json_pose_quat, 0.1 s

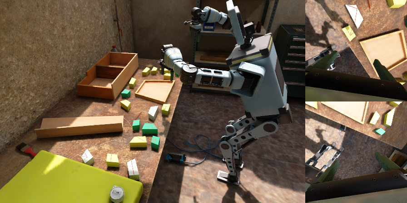R 554 -222 456, -1 0 -100, 75 -66 -1, 110. L 604 204 284, 0 1 -100, 87 -50 0, 110. Base. Camera -7 1466 1007, 42 -71 -56, -87 -49 -3
{"right": {"position": [0.554, -0.222, 0.456], "rotation": [0.001, -0.910, -0.414, 0.005], "gripper": 0.110}, "left": {"position": [0.604, 0.204, 0.284], "rotation": [0.002, -0.866, -0.499, -0.003], "gripper": 0.110}, "base": [0.000, 0.000, 0.000]}

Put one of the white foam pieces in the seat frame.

{"right": {"position": [0.571, -0.246, 0.408], "rotation": [0.003, -0.977, -0.215, 0.004]}}
